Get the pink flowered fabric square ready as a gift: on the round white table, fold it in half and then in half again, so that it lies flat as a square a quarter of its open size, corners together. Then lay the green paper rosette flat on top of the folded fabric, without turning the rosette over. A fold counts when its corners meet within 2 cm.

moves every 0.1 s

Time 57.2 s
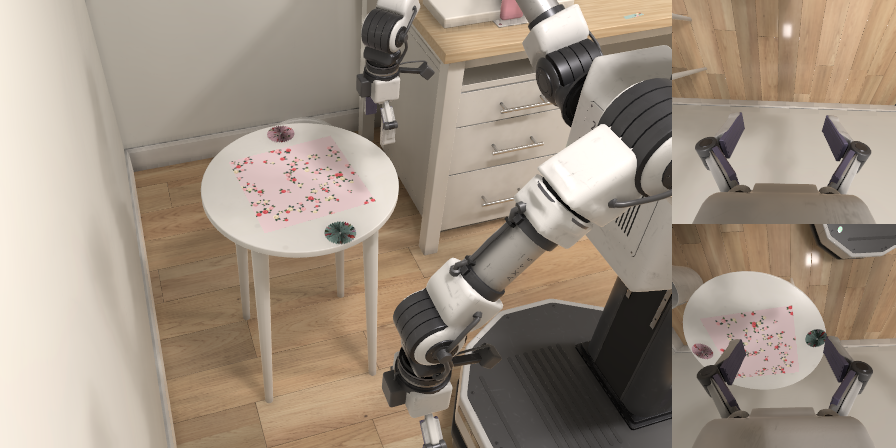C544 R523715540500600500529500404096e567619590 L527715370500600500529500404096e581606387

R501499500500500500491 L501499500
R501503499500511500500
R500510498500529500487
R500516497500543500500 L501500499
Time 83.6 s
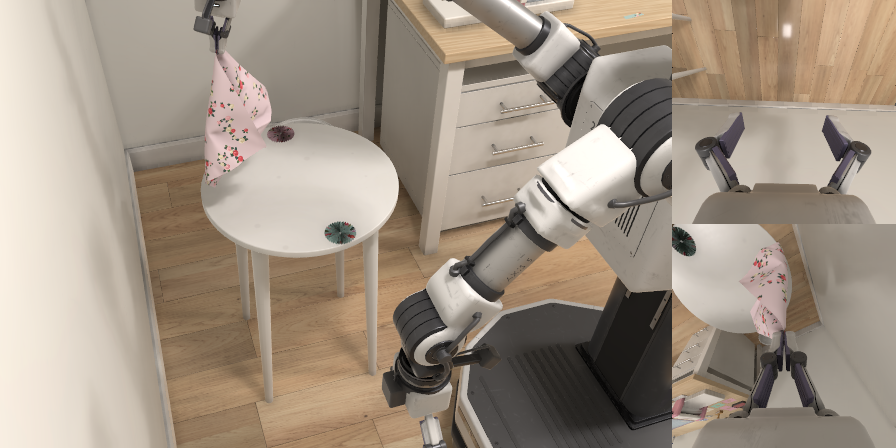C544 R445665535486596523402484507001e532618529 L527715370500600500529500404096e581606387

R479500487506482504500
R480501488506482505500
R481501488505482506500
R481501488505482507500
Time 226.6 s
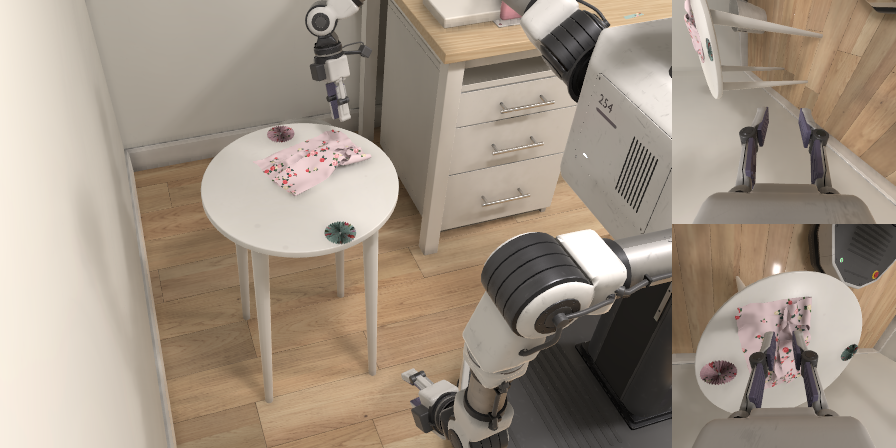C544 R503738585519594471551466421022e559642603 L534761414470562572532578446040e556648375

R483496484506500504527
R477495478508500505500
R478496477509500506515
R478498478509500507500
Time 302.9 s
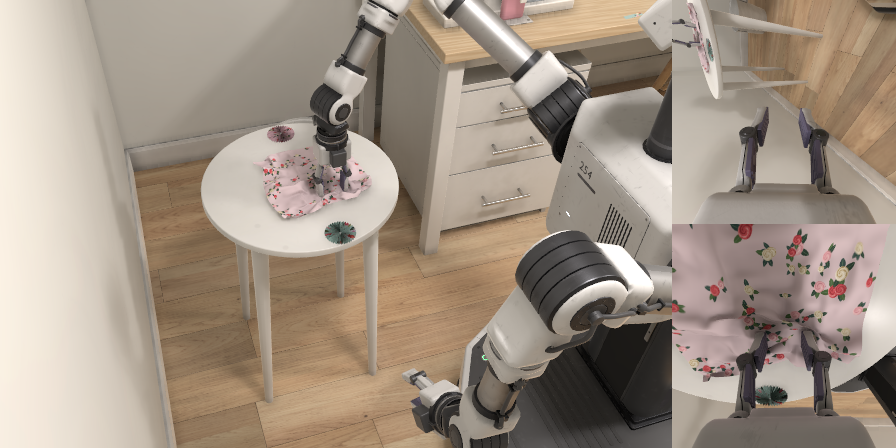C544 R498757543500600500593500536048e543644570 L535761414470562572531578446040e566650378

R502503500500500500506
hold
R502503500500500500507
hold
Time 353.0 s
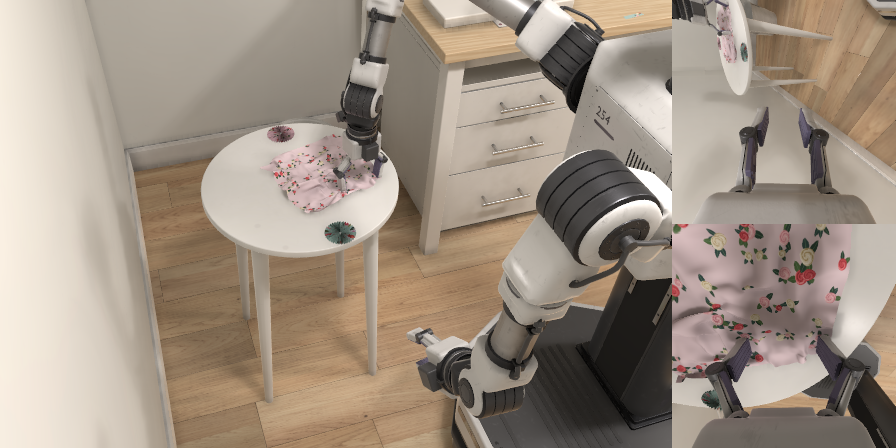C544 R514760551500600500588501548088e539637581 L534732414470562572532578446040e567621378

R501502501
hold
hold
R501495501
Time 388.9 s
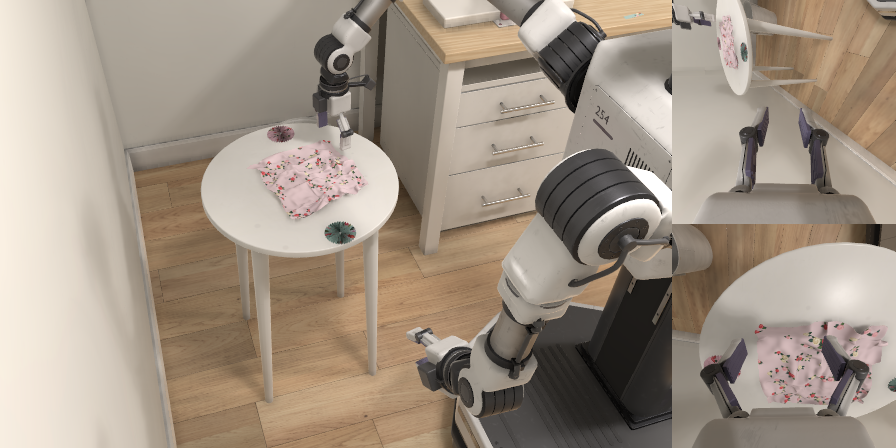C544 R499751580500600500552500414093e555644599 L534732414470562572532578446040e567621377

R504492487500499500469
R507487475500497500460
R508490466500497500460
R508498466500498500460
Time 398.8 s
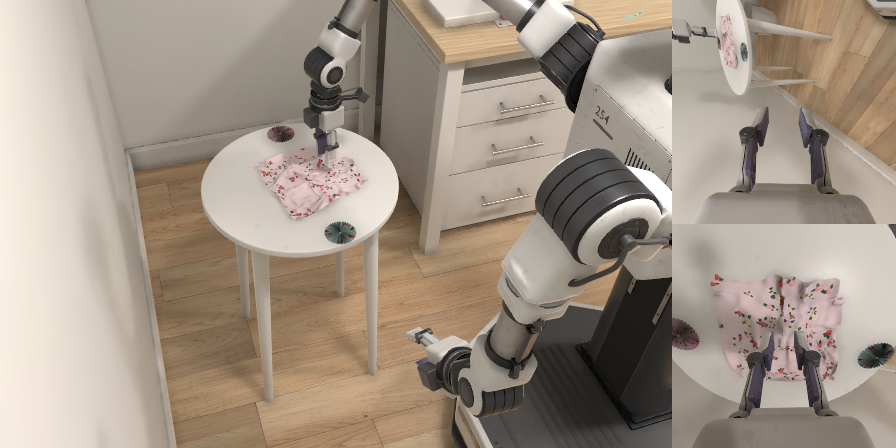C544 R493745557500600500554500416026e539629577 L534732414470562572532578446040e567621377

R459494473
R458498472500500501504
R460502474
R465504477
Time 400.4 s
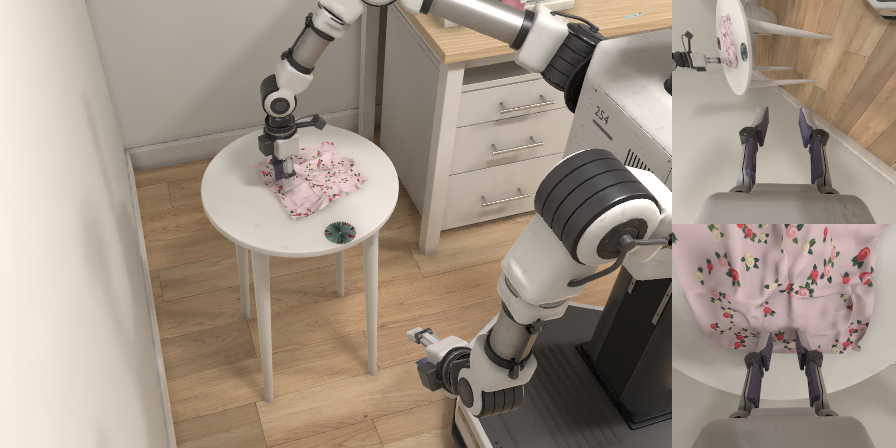C544 R472754544500600500554500416030e522637549 L534732414470562572532578446040e567621378

R501513500
R501510500
R501505500
hold
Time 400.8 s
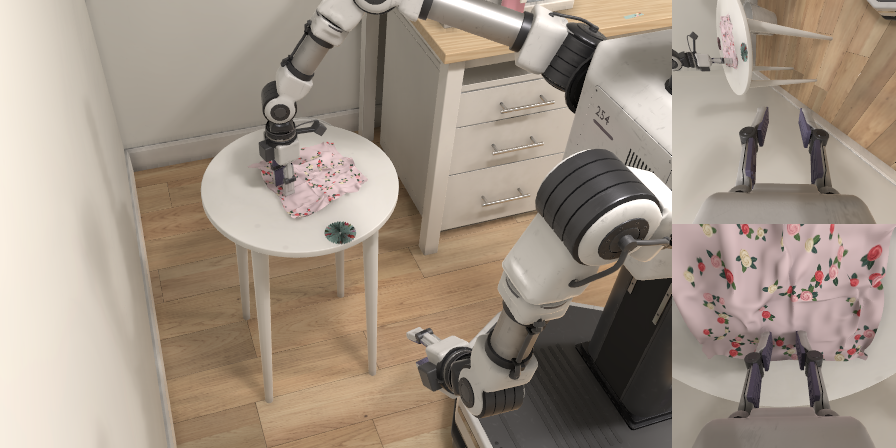C544 R472757544500600500554500416030e521640548 L535732414470562572531578446040e567621378

R502503500
R502503500500500500490
hold
hold
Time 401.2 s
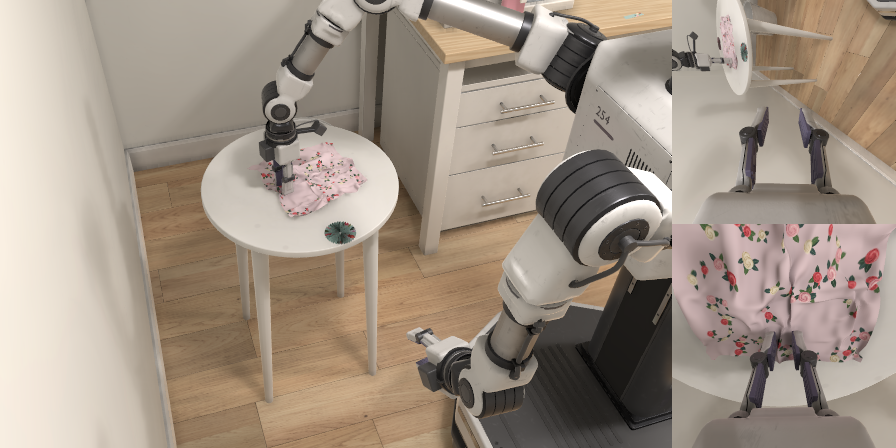C544 R472757544499600500554500416021e521640548 L535732414470562572531578446040e567621378

hold
R502503500500500499492
hold
R502503500500500500500
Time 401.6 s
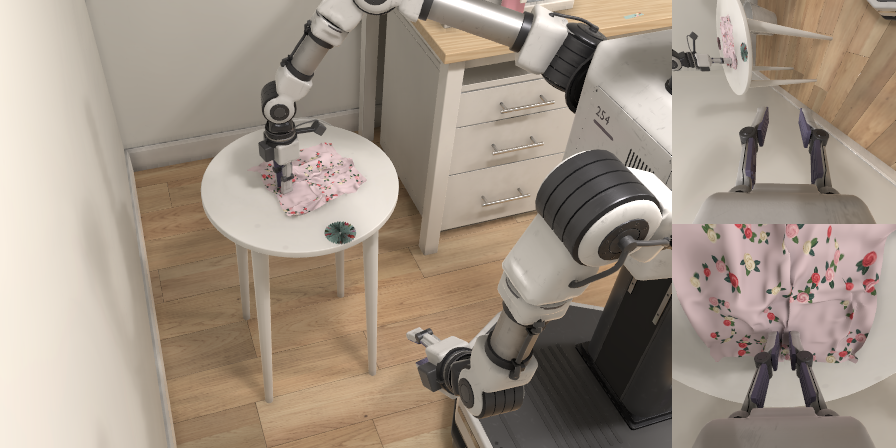C544 R472757544500600500554500416013e521641548 L534732414470562572532578446040e567621378

hold
hold
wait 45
R502503500500500500495
hold
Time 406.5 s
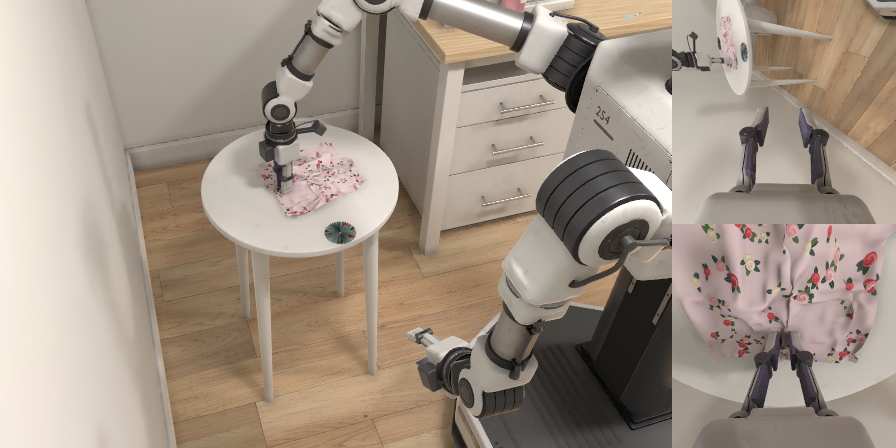C544 R472757544500600500555500416012e521640548 L535732414470562572531578446040e567621378

R501503500500500500495
hold
R502503500
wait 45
R502503500500500499497
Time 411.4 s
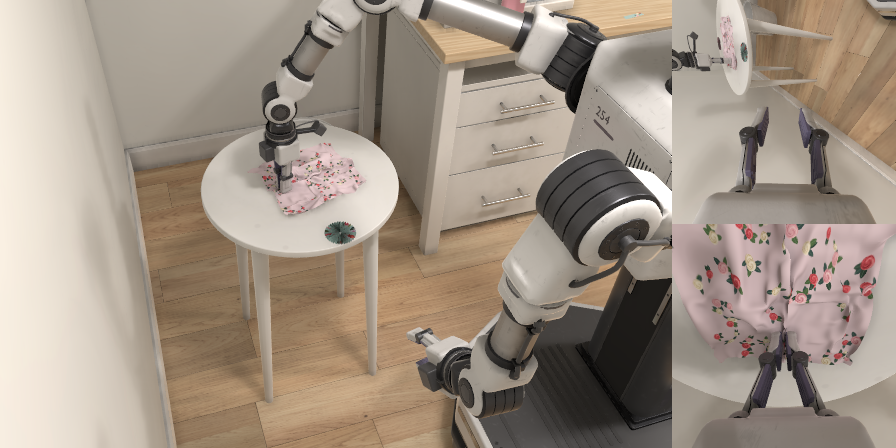C544 R472757544500600500555500416004e521640548 L535732414470562572531578446040e567621378

hold
R502503500500500500505
hold
hold
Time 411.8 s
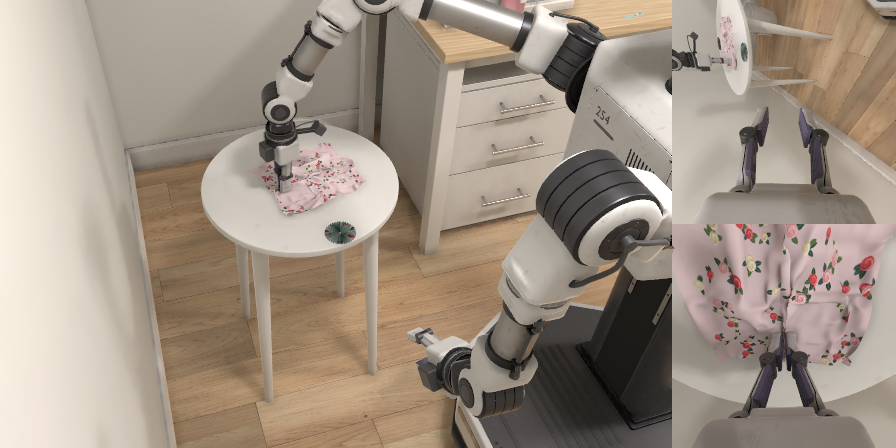C544 R472757544500600500555500416003e521641548 L535732414470562572531578446040e567621378

R502503500500500500497
hold
hold
R502503500500500500505
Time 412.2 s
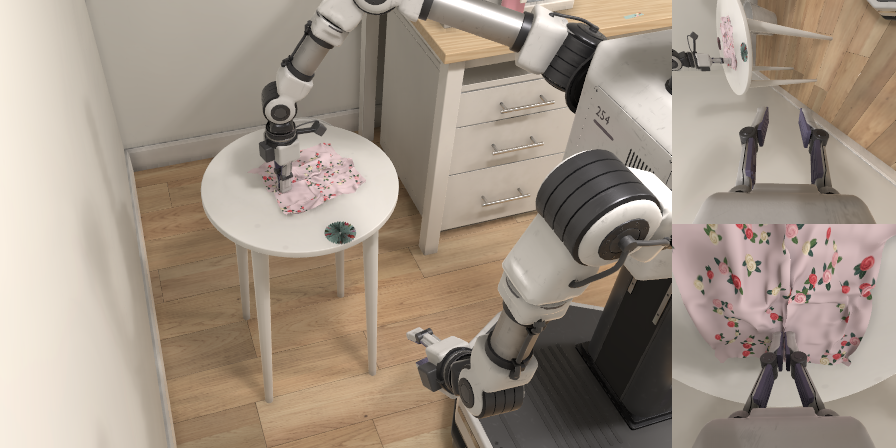C544 R472757544500600500555500416001e521640548 L535732414470562572531578446040e567621378

hold
R502503500500501499497
hold
R502503500500500500500
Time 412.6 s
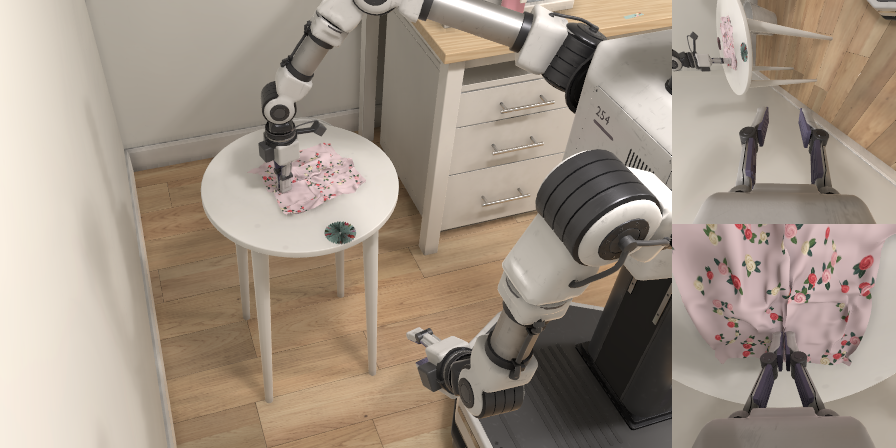C544 R472757544500600500554500416002e521641548 L534732414470562572531578446040e567621378

R502503500500500500505
R502502500500500500513
R502499500
R502496500
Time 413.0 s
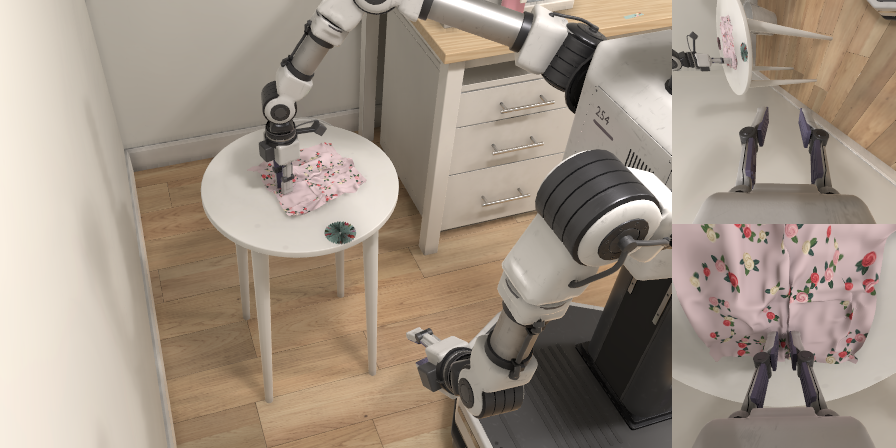C544 R472757544500600500555500416015e521640548 L534732414470562572532578446040e567621378

R501492500
R501487500
R502482500
R504479501500500500507
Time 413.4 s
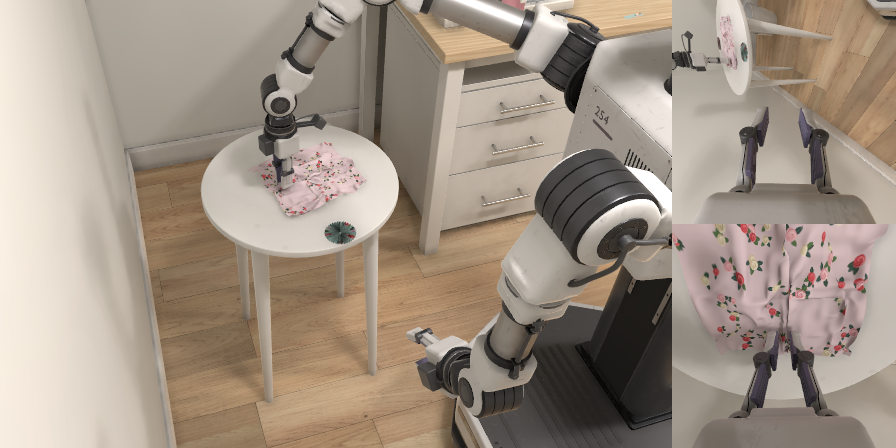C544 R472752544500600500555500416015e522637549 L534732414470562572532578446040e567621378

R510478505
R516479509500500500512
R524483514
R529488517500500500503
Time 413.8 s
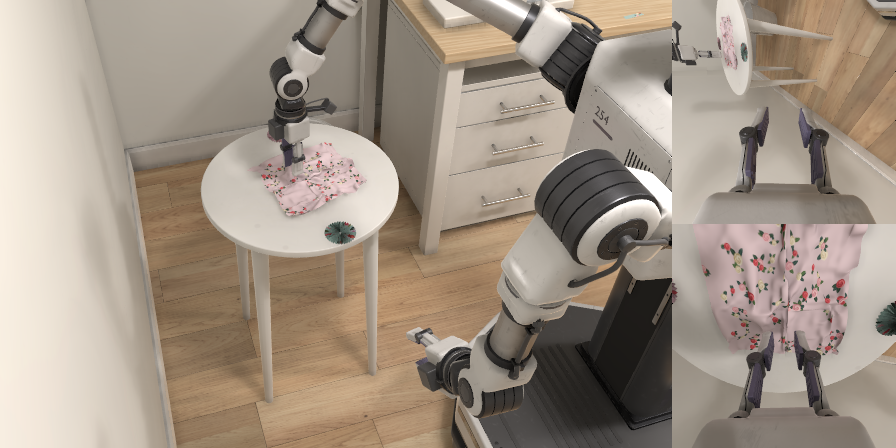C544 R479745549499600500555500416029e527630557 L534732414471562572531578446040e567621378

R531494518
R529499516
R519501510
hold
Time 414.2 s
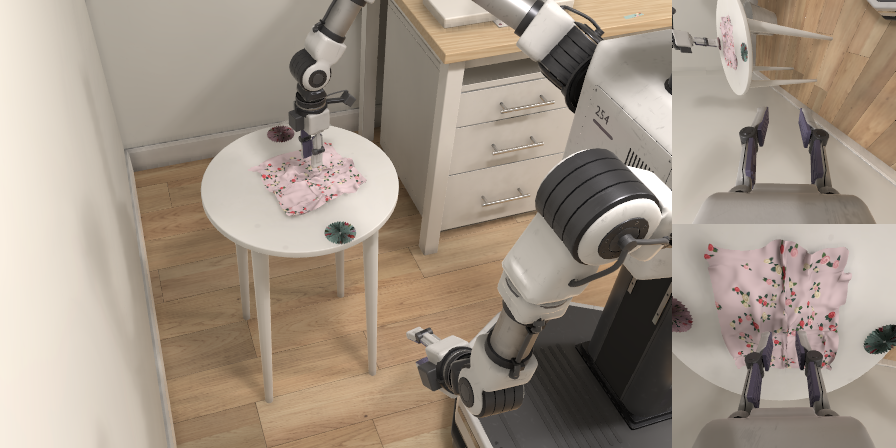C544 R487744554499600499555500416030e535628570 L534732414470562572531578446040e567621377

R502499500
hold
hold
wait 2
R500506499
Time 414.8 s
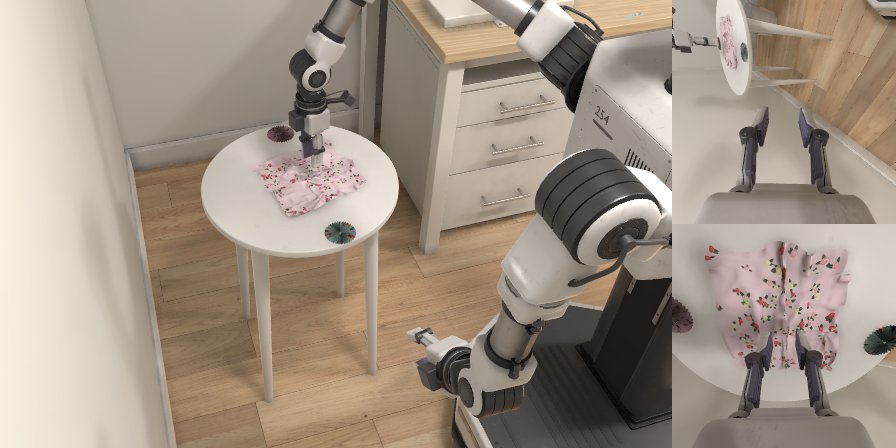C544 R488744554500600500555500416030e535628570 L534732414470562572532578446040e567621378

R499514499500500500503
R499518499
R499518500
R501517500
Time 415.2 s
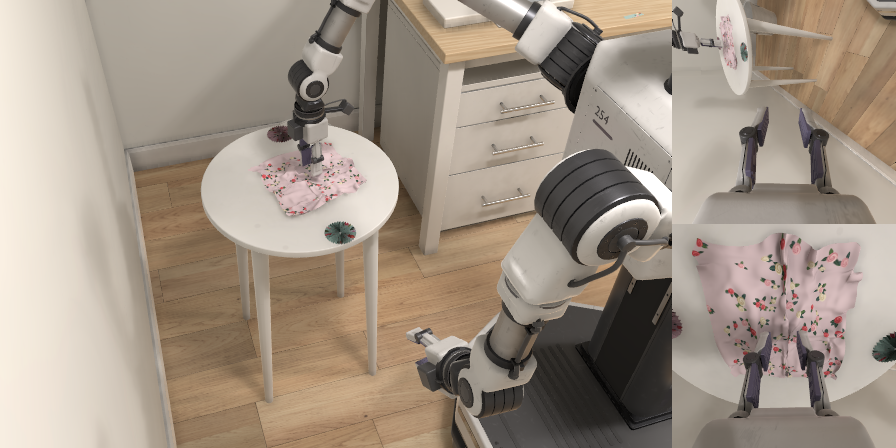C544 R487751554500600500555500416033e531632566 L534732414470562572532578446040e567621378

R501516500
R501514499
R501512499
hold
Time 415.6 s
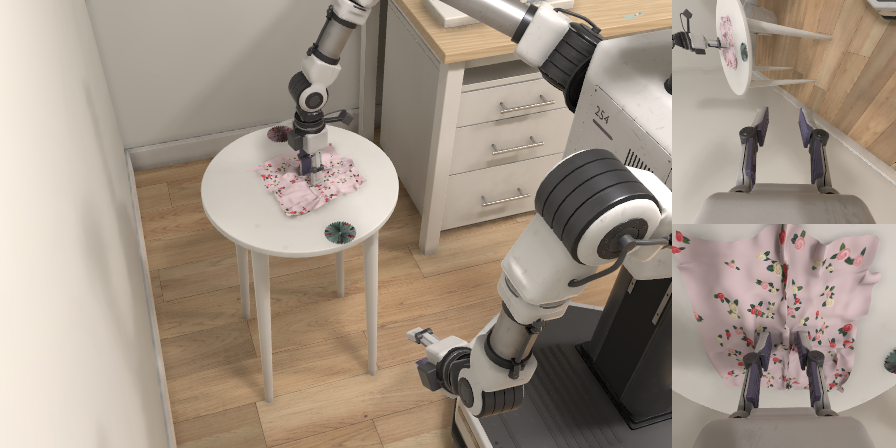C544 R486757554500600500555500416033e528636564 L534732414470562572532578446040e567621378

R502503500
R502503500500500500490
hold
hold
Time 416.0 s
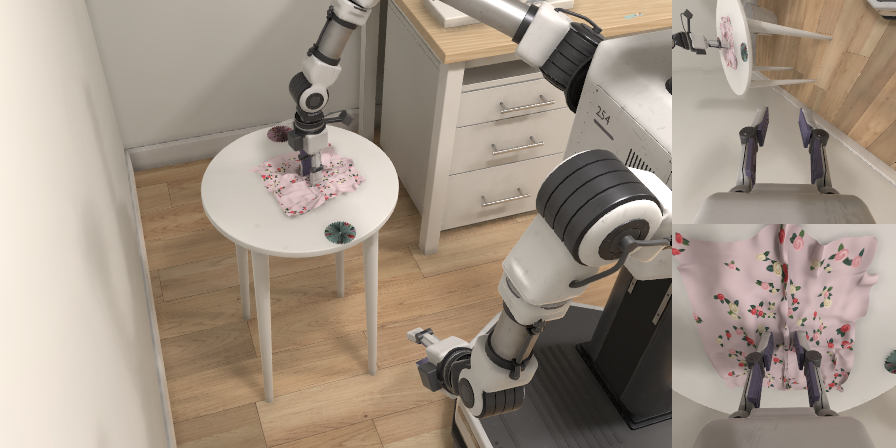C544 R487757553500600500555500416023e528636564 L535732414470562572531578446040e567621378

hold
R501503501500500500491
hold
hold
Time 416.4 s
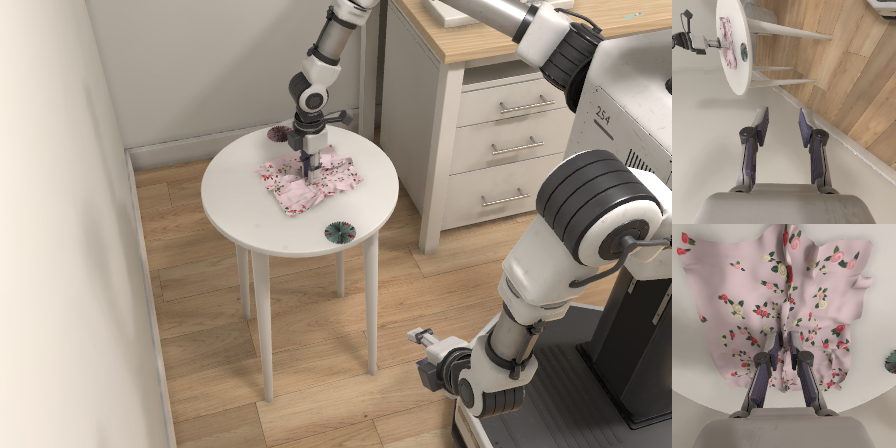C544 R486757553500600500555500416014e528636564 L535732414470562572532578446040e567621378

R502503500
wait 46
R502503500500500500494
hold
hold
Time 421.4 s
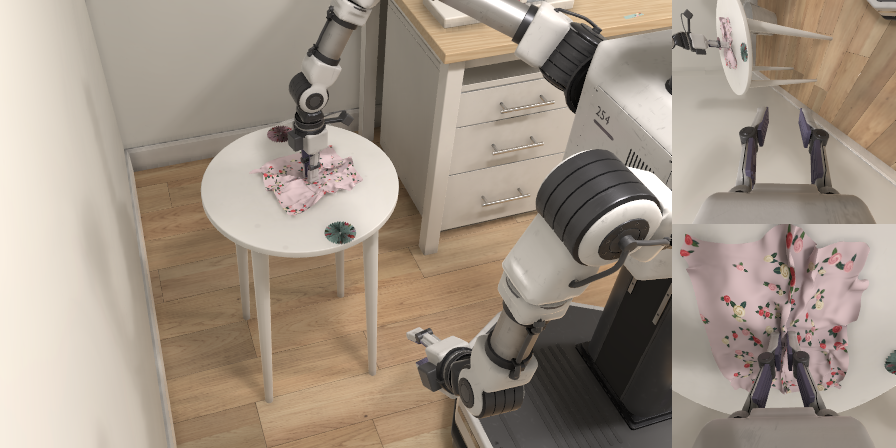C544 R487757553500600500555500416006e528636564 L534732414470562572531578446040e567621378

R502503501
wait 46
R502503500500500500495
hold
R502504501
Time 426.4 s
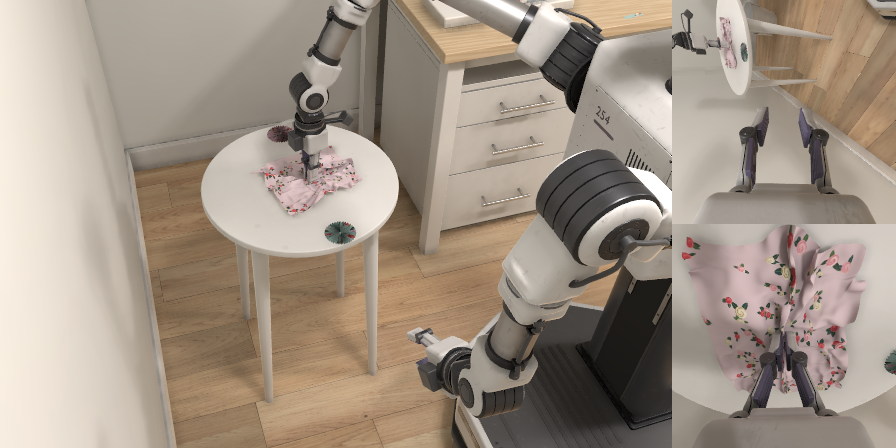C544 R487757553500600500555500416002e528636564 L535732414470562572531578446040e567621378

hold
hold
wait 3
R501497500
R501490500
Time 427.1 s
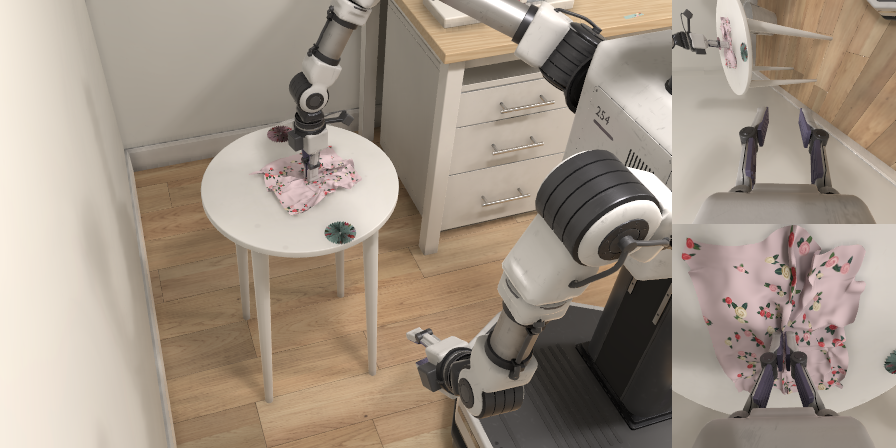C544 R486757553500600500555500416002e528636564 L534732414471562572532578446040e567621378

R501484500
R502480500
R502479500
R501478501
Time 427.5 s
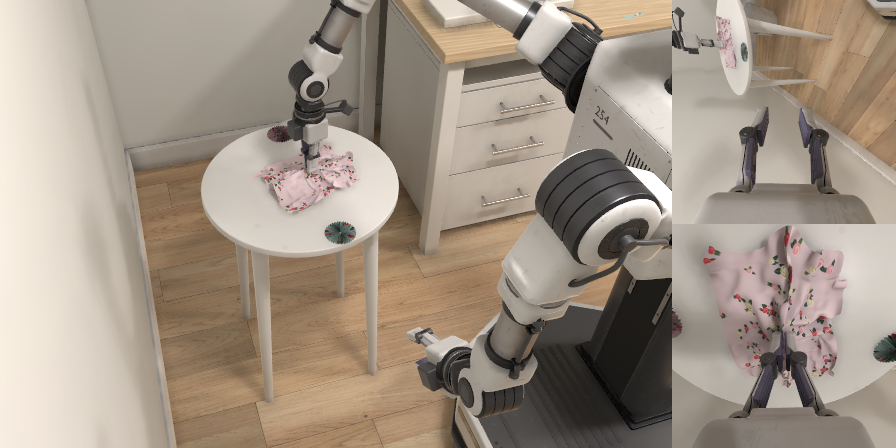C544 R487749554500600500555500416002e531632567 L534732414470562572531578446040e567621378

R500477502
R500475502
R500472502
R499471503
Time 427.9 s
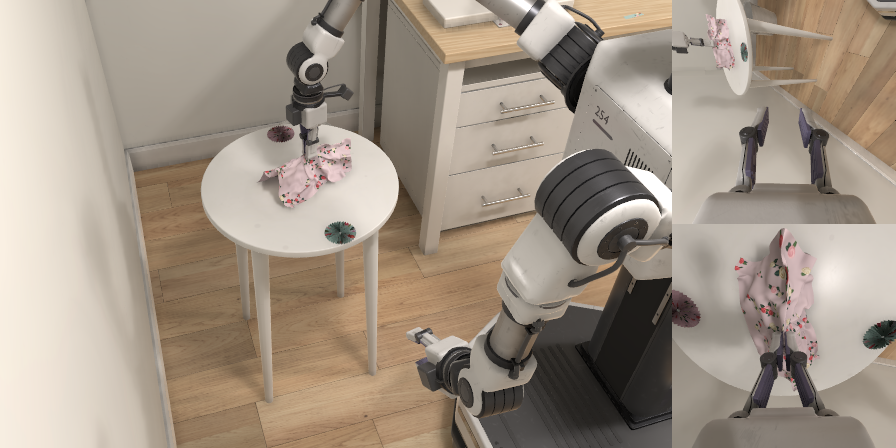C544 R486739555499600500555500416002e536627570 L534732414471562572532578446040e567621378

R499470504
R498470504
R498471504
R498474504
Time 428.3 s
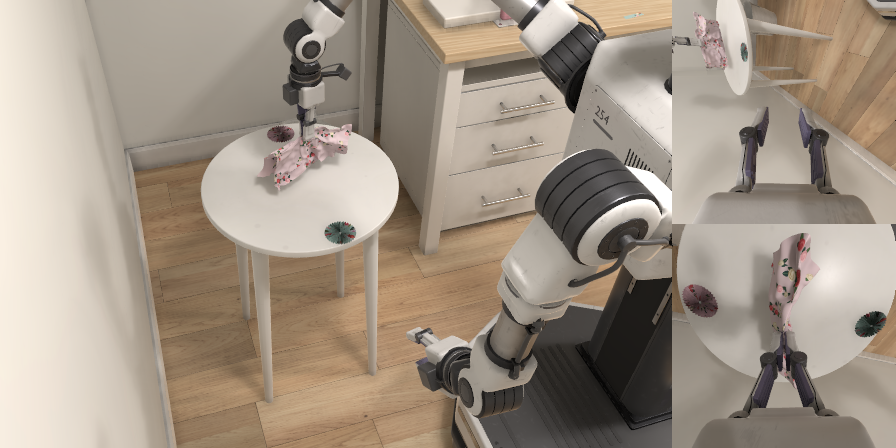C544 R485728556500600500555500416002e541622574 L534732414470562572532578446040e567621377

R499484503
hold
R501499500
hold
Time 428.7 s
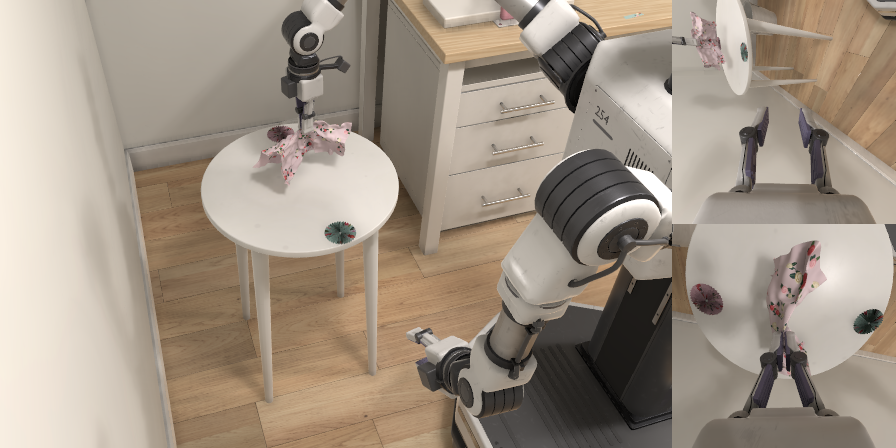C544 R484726557500600500555500416002e543620575 L534732414470562572532578446040e567621377

hold
hold
hold
hold
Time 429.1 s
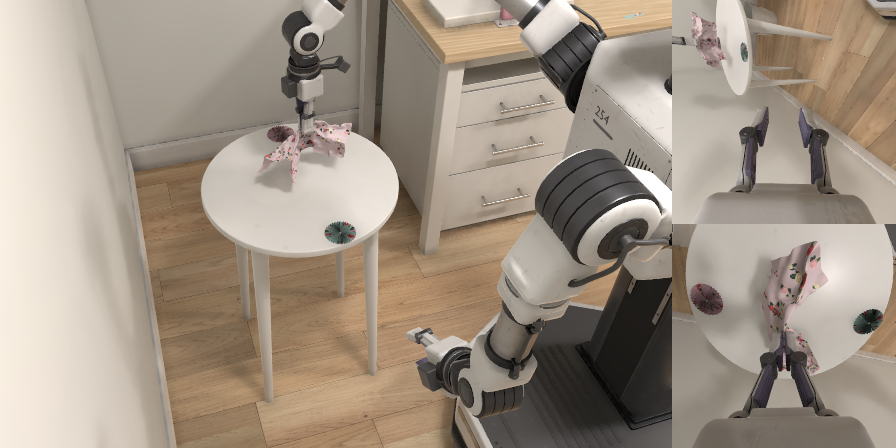C544 R484726557500600500555500416002e543620575 L534732414470562572532578446040e567621377

hold
hold
hold
hold
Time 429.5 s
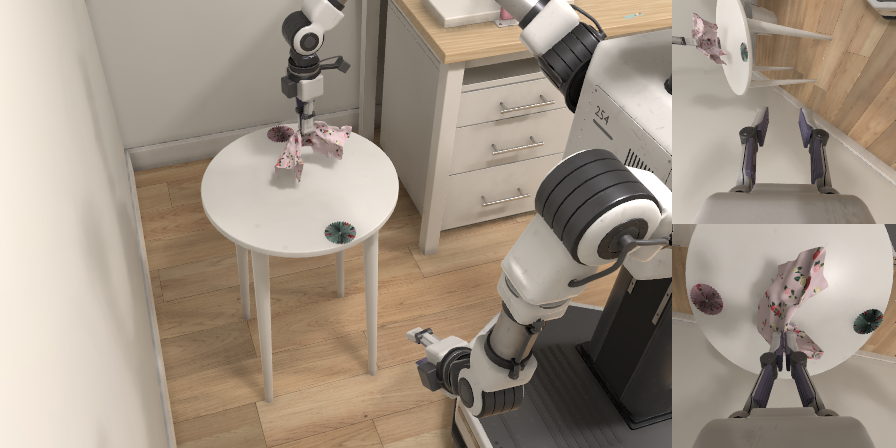C544 R484726557500600500555500416002e543620575 L534732414470562572532578446040e567621377

hold
hold
hold
hold
